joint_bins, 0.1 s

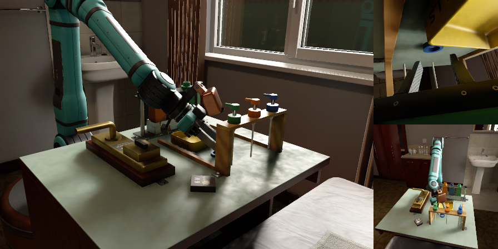R joints -3 -2 126 68 27 -89, 707 134 39, 61 46 -64, -60 80 0, 53. Camera 1263 -512 386, -68 65 -33, 69 73 1

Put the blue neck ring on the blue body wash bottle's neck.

128 129 128 129 128 126 123
